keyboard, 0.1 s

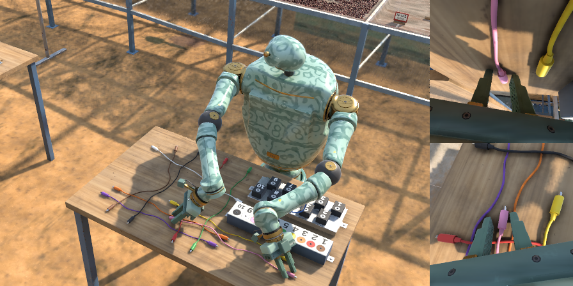R -95 1323 1278, -64 77 1, 1 -1 100, 27. L 298 1325 1044, 41 76 -50, 78 -2 62, 28. Base. Camera 1341, 2 61 80, 100 -4 0

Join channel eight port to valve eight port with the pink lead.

R> f1 x1
